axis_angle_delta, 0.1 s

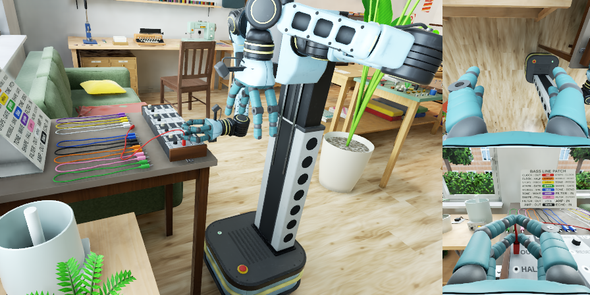R 380 -11 99, 100 0 0, 0 -100 0, 0, tips 19 -5 130, 19 5 130, -19 9 130, -19 -8 131. L 367 363 291, 0 0 -100, 0 -100 0, 112, tips 19 66 131, 19 -66 131, -19 -66 131, -19 66 131. Base. Camera 699 867 525, -42 -79 -46, -90 43 8

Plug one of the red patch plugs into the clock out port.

right position: 0.0 0.0 -1.1; rotation: -0.17 0.98 0.08 0.3; thumb: 0.0 1.4 -0.8; index: 0.0 -2.2 -1.3; middle: 0.0 -2.3 -1.3; ring: 0.0 2.3 -1.3
left position: 0.0 0.0 0.0
base: 0.0 0.0 0.0
